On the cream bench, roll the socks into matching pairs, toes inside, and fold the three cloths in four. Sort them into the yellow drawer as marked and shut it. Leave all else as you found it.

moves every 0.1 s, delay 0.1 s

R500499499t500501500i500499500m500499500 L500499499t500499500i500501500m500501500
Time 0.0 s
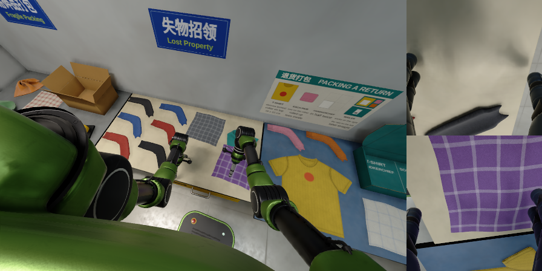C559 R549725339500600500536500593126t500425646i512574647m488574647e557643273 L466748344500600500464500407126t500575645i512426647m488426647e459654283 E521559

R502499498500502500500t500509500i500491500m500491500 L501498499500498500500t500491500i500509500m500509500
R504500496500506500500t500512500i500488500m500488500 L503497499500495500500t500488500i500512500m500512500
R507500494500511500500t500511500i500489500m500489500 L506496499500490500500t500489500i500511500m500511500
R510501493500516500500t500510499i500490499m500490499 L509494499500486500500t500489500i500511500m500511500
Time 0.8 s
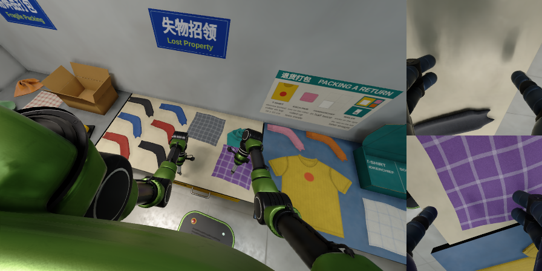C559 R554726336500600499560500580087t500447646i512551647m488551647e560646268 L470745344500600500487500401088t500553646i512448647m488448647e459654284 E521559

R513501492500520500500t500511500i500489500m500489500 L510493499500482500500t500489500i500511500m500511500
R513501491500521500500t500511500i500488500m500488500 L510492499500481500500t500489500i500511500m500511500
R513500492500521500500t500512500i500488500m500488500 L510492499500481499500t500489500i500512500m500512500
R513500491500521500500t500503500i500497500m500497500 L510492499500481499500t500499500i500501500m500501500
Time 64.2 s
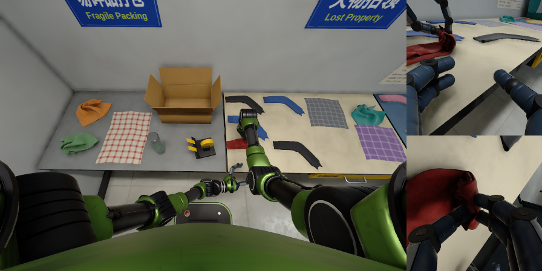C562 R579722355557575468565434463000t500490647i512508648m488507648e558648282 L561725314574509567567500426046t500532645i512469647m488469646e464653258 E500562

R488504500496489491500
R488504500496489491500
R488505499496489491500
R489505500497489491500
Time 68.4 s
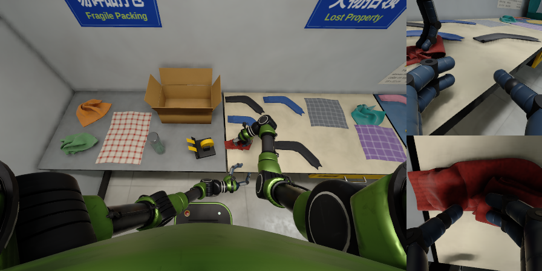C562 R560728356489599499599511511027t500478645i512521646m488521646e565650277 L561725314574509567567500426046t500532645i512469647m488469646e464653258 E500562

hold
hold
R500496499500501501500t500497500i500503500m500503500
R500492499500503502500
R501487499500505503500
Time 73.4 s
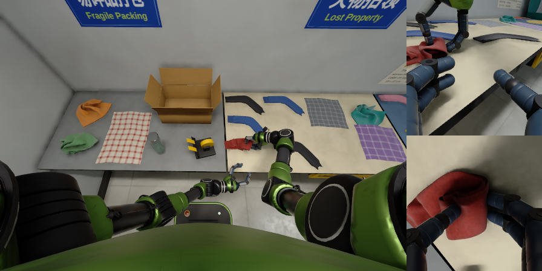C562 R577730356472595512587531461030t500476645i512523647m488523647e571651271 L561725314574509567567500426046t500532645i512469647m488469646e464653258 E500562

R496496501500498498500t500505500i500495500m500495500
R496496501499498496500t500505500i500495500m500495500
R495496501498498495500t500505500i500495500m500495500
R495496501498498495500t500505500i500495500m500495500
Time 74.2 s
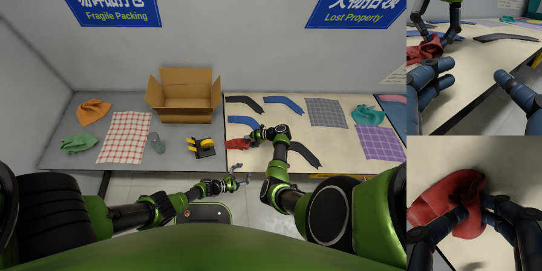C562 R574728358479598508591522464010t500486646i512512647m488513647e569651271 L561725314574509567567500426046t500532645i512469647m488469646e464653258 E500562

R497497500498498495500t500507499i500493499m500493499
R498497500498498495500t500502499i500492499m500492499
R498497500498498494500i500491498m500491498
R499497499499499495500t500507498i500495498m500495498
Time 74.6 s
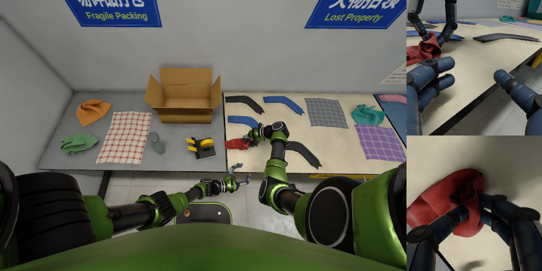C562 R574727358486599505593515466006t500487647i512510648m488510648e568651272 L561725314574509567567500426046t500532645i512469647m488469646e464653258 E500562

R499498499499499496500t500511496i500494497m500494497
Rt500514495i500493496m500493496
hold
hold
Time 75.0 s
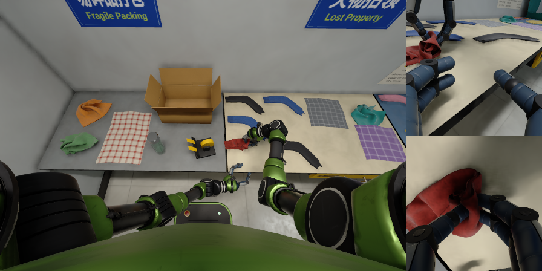C562 R574727358490599503594510467005t500487647i512510648m488509648e567652271 L561725314574509567567500426046t500532645i512469647m488469646e464653258 E500562

R498497499499499498500
R497495499499499495500
R495493500498497491500
R494492500497497488500
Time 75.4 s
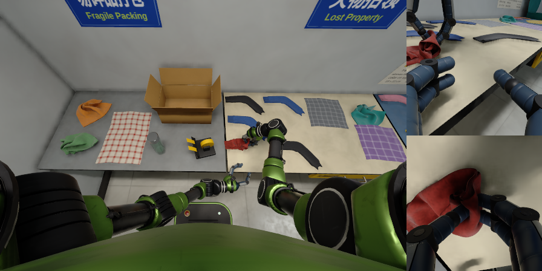C562 R573726358494600502594506468005t500487647i512510648m488510648e566652271 L561725314574509567567500426046t500532645i512469647m488469646e464653258 E500562

R492490501496496486500
R491490501496496485500
R490491501496495485500
R490492500496494486500
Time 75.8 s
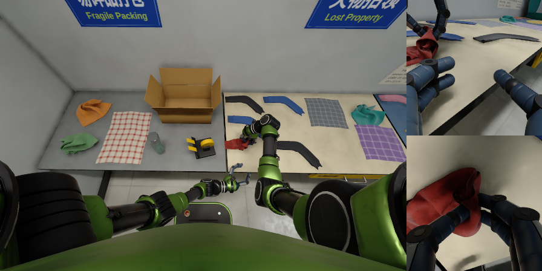C562 R571723358511599497595489473005t500488647i512510648m488510648e564652271 L561725314574509567567500426046t500532645i512469647m488469646e464653258 E500562

R489493500496494486500
R489493500497494486500
R488495500497493486500
R487496500497493486500
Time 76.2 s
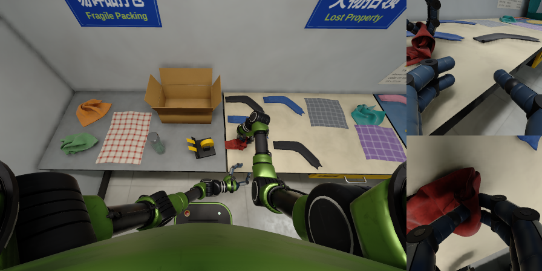C562 R568721358528596494594471480005t500488646i512510648m488510648e561652273 L561725314574509567567500426046t500532645i512469647m488469646e464653258 E500562

R486497500498493486500
R485498500498493486500
R485499500499493486500
R485500501499493486500
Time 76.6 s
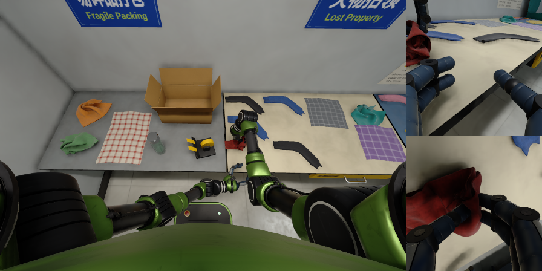C562 R564720359544589495589455490005t500488646i512510648m488510648e558651274 L561725314574509567567500426046t500532645i512469647m488469646e464653258 E500562

R485501501499494487500
R486502500499495489500
R486504499500495489500
R487505499500494490500
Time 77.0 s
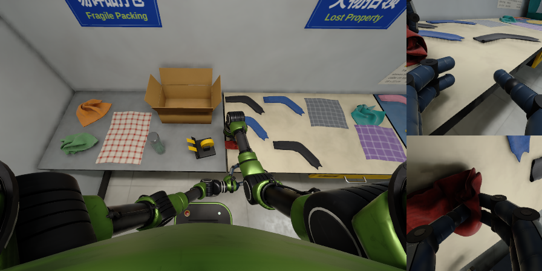C562 R559721359558581497581442496004t500489646i512510648m488510648e554651276 L561725314574509567567500426046t500532645i512469647m488469646e464653258 E500562

R487506499500494490500
R489507499500495492500
R491507499500497494500
R494505499500498495500
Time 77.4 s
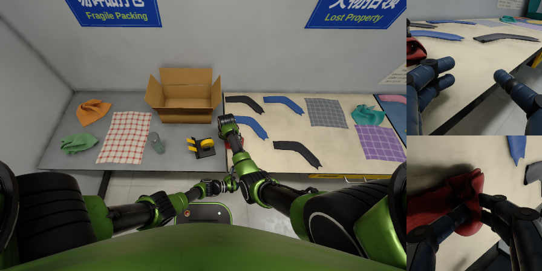C562 R555723359567574501574433502004t500489646i512510648m488510648e551650277 L561725314574509567567500426046t500532645i512469647m488469646e464653258 E500562

R496503499
hold
hold
hold
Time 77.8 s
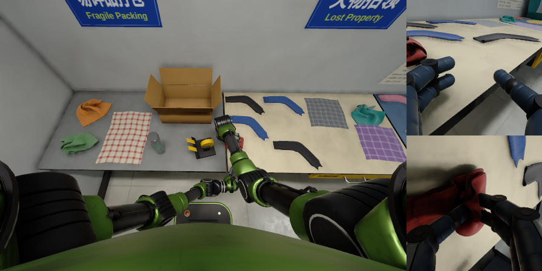C562 R554724359570572502572430503004t500489646i512510648m488510648e550649278 L561725314574509567567500426046t500532645i512469647m488469646e464653258 E500562

hold
hold
R500500499
hold
hold
R500499499
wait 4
R500500499500500501500
R500500498500500507500t500507497i500494497m500494497
R499501497500500515500t500496499i500505499m500505499
R498500498499500520500t500484500i500515499m500515499
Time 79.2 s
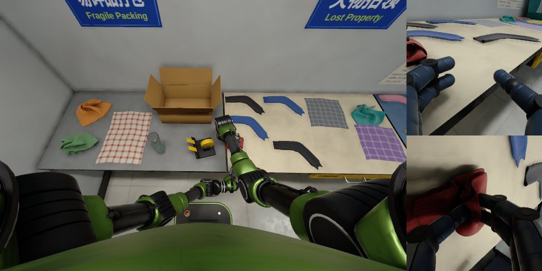C562 R554725359568574502574432503005t500489646i512511648m488510648e550650278 L561725314574509567567500426046t500532645i512469647m488469646e464653258 E500562

R496500499499500522500t500482500i500517499m500518499
R494499499499500522500t500483499i500515499m500516499
R492499499499500522500t500492499m500509499
R491498499500500522500t500498500i500503500m500503500
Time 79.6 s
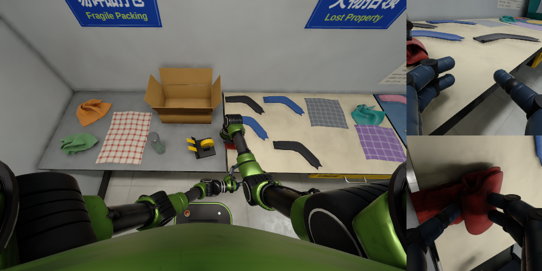C562 R553725359547588501588453503037t500472646i512526647m488526647e554651275 L561725314574509566567500426046t500532645i512469647m488469646e464653258 E500562

R491498500500500522500i500501500
R492498499499500522500
R492498499499500522500
R492498500499500522500
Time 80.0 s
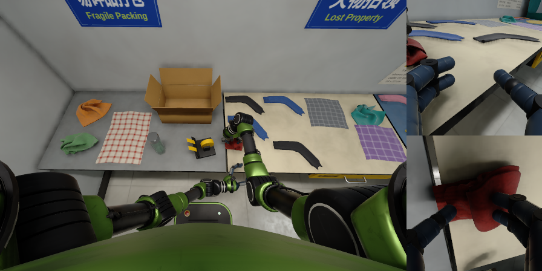C562 R549725359522598500598478503042t500470646i512529647m488529647e557651274 L561725314574509566567500426046t500532645i512469647m488469646e464653258 E500562

R493497500500500521500
R494493500500502516500
R496489500500504510500
R501486500500505506500
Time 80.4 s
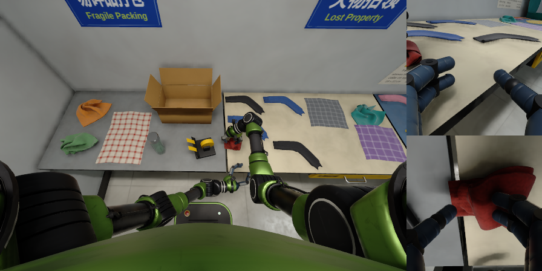C562 R546724359497600500600503503042t500470646i512529647m488529647e560651275 L561725314574509566567500426046t500532645i512469647m488469646e464653258 E500562

R507485500500505505500
R515487500500504506500
R520489500500504508500
R524494499500504508500
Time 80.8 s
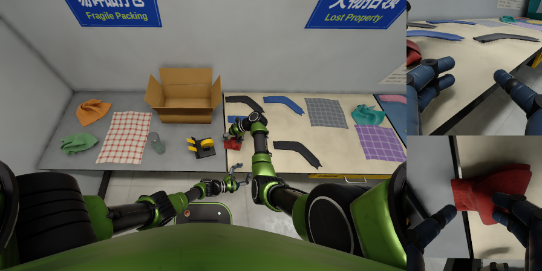C562 R548720359489599500599511497042t500470646i512529647m488529647e561651274 L561725314574509566567500426046t500532645i512469647m488469646e464653258 E500562

R525497500501505509500
R524501499501504508500
R523503500501504508500
R519507499500504507500
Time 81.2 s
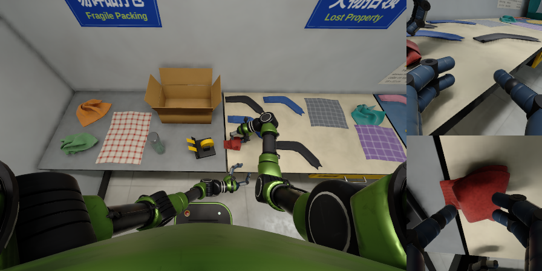C562 R556718360479598502597521492042t500470646i512529647m488529647e565651275 L561725314574509566567500426046t500532645i512469647m488469646e464653258 E500562

R515508499500504506500
R509506499500503504500
hold
hold
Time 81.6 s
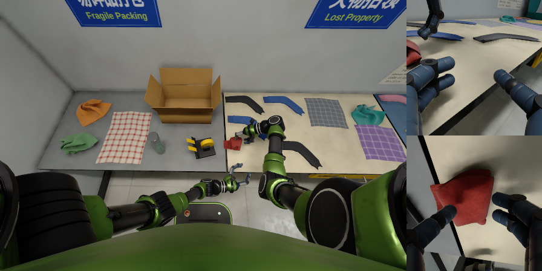C562 R562721360471596503595529488042t500470646i512529647m488529647e568650276 L561725314574509566567500426046t500532645i512469647m488469646e464653258 E500562

hold
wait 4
R498500500
hold
hold
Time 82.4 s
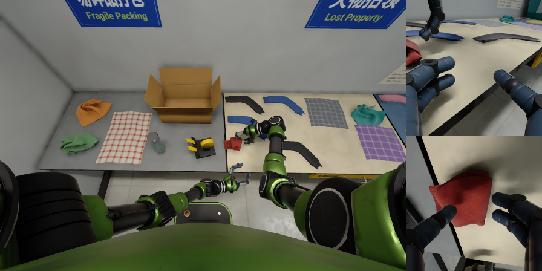C562 R562721360471596503595529487042t500470646i512529647m488529647e568650277 L561725314574509567567500426046t500532645i512469647m488469646e464653258 E500562

R499499499
hold
R499501498501502500500
R498505497501505501500
R497509496501508502500
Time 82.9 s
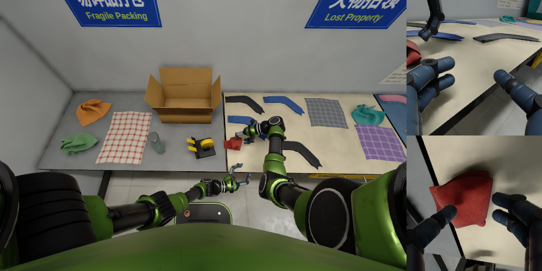C562 R562722360471596504595529486042t500470646i512529647m488529647e568650276 L561725314574509567567500426046t500532645i512469647m488469646e464653258 E500562

R497511495500510502500
R497512495500509502500
R498513497501506502500
R499513499501504502500
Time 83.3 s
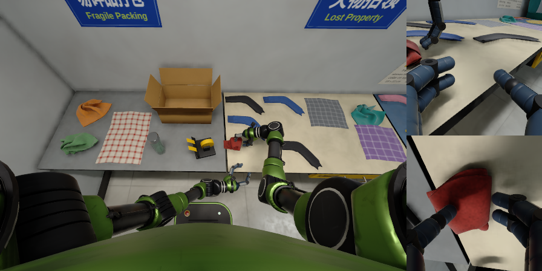C562 R561726358469595507592532476042t500470646i512529647m488529647e567651273 L561725314574509566567500426046t500532645i512469647m488469646e464653258 E500562

R500513499
R500510499501502501500
hold
R499502499
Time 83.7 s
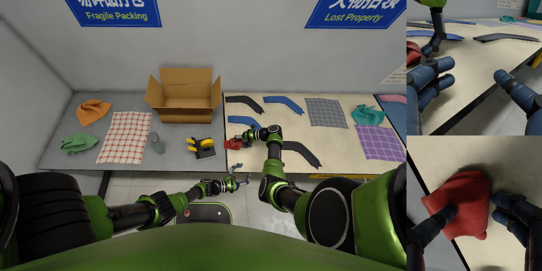C562 R561730359467594509590534474042t500470646i512529647m488529647e568651273 L561725314574509567567500426046t500532645i512469647m488469646e464653258 E500562

hold
hold
R497500499t500505500i500496500m500495500
R496499499t500506500i500495500
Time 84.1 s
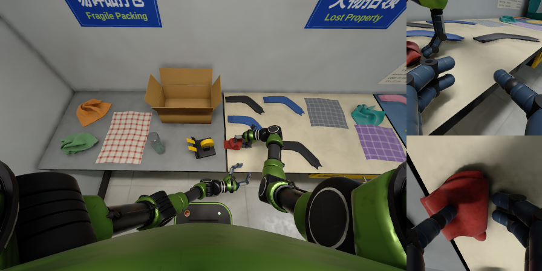C562 R561730359467594510590534474042t500470646i512529647m488529647e568651274 L561725314574509567567500426046t500532645i512469647m488469646e464653259 E500562

R495498499500499500500i500495500m500495500
R495497500t500506500i500495500m500495500
R496497500500498500500t500506500i500495500m500495500
R496497501t500506500i500495500m500495500
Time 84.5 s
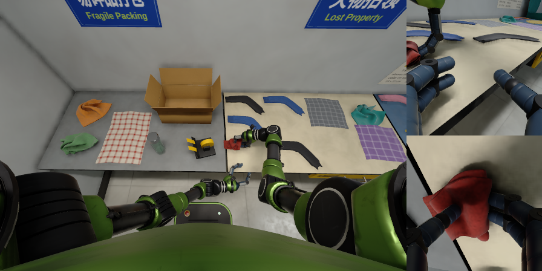C562 R559730359467594509590534474029t500476646i512523647m488523647e567651273 L561725314574509567567500426046t500532645i512469647m488469646e464653258 E500562

R496496501499498498500t500506500i500495500m500495500
R495496500499498496500t500506500i500495500m500495500
R495495500499498495500t500506500i500495500m500494500
R495496500499498494500t500507500i500495500m500494500
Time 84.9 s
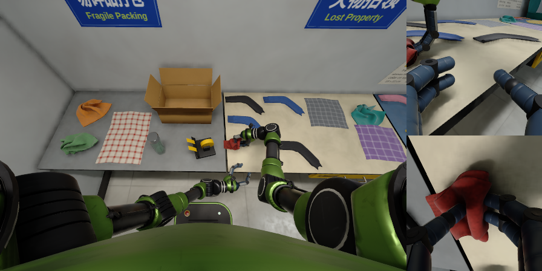C562 R558729359469595508592531476018t500483646i512518647m488517647e567651274 L561725314574509567567500426046t500532645i512469647m488469646e464653258 E500562

R495496501499499494500t500507500i500495500m500494500
R495496501499499494500t500507499i500495500m500494500
R495496500499498495500t500507499i500494500m500493499
R496496500499498495500t500508499i500494500m500493499
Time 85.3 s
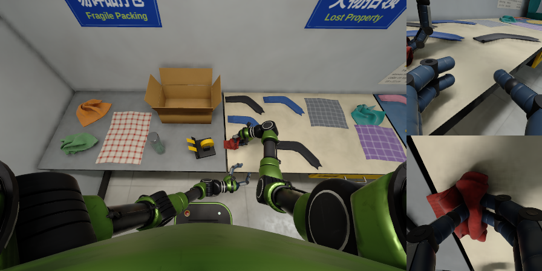C562 R557728360476597506594525477008t500488647i512514647m488513648e565651273 L561725314574509567567500426046t500532645i512469647m488469646e464653258 E500562

R497497500499498495500t500503499i500493499m500492499
R498498500498498494500i500492499m500497499
R499497500499498494500i500491498
R499497500499499494500i500491499m500497498
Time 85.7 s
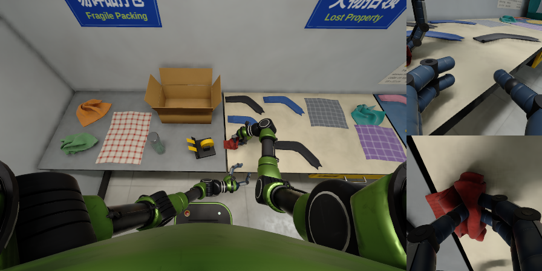C562 R556727360482598503596518480007t500488647i512510648m488512649e564651273 L561725314574509567567500426046t500532645i512469647m488469646e464653258 E500562

Ri500491498
Rt500507498i500495498m500494498
R499499499t500511496i500493496m500491497
Rt500512495i500492495
Ri500491496m500491497
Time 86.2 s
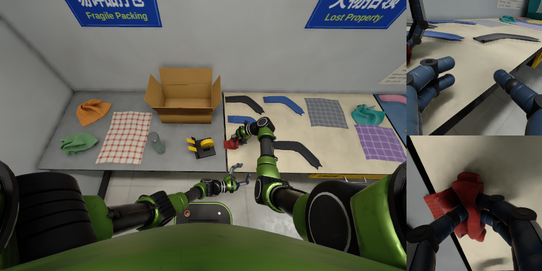C562 R556727360486599503597514480005t500488647i512509648m488511648e564651273 L561725314574509567567500426046t500532645i512469647m488469646e464653258 E500562

R500499499
R503499498500499500500
R507498498
R513498498
R518498497
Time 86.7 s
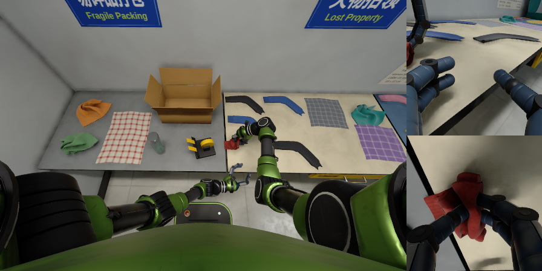C562 R558726360486599503597514481005t500488647i512509648m488512648e564651273 L561725314574509567567500426046t500532645i512469647m488469646e464653258 E500562

R521498497
R522497497
R522497497500499500500
R522497497
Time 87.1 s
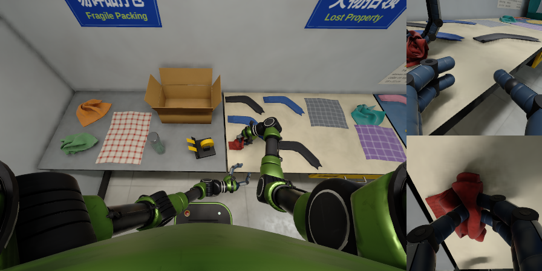C562 R565726359486599503597514481005t500488647i512509648m488512648e566651274 L561725314574509566567500426046t500532645i512469647m488469646e464653258 E500562

R521497497
R521497497500499499500
R521497497
R521497497
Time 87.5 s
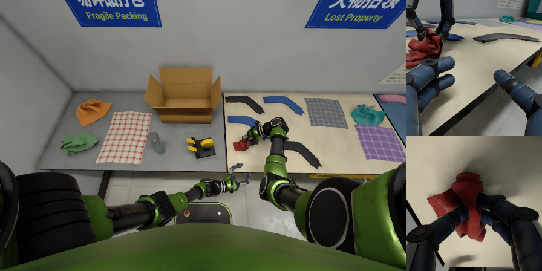C562 R573725358486599502597514482005t500488647i512509648m488512648e568650275 L561725314574509566567500426046t500532645i512469647m488469646e464653258 E500562

R518497497
R514498497
hold
hold
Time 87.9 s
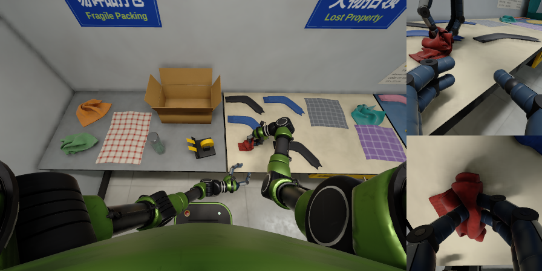C562 R580725357486599502597514482005t500488647i512509648m488512648e571650276 L561725314574509566567500426046t500532645i512469647m488469646e464653258 E500562

hold
hold
R498498499499499497500
R497497499499499494500
R495496499498499490500
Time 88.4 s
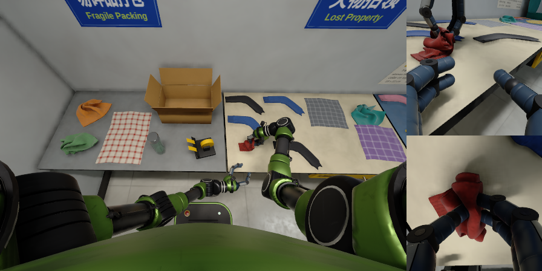C562 R580725357487599502598513482005t500488647i512509648m488512648e571650276 L561725314574509567567500426046t500532645i512469647m488469646e464653258 E500562

R493495499498499486500
R491494500498499484500
R490494499498499484500
R490495499498499484500
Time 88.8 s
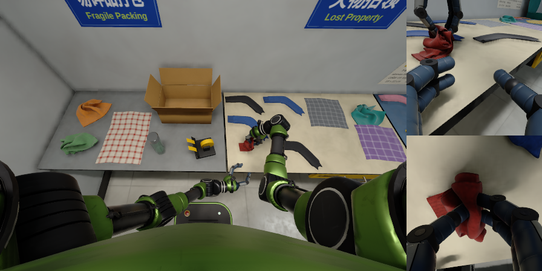C562 R578723357502600499599498484005t500489647i512510648m488512648e567651274 L561725314574509567567500426046t500532645i512469647m488469646e464653258 E500562

R490495500498498484500
R489495500498498483500
R488496500498498483500
R488497500498498483500
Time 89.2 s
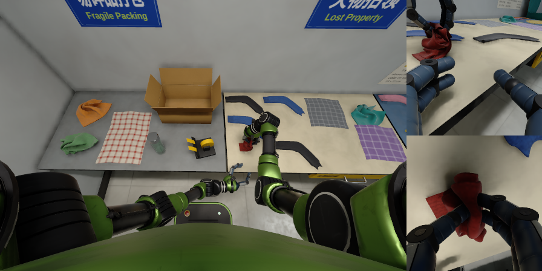C562 R576722357522598497597478486005t500489646i512510648m488512648e563651273 L561725314574509567567500426046t500532645i512469647m488469646e464653258 E500562

R487497500498498484500
R486498500498498484500
R486499500498497484500
R485500500498497483500
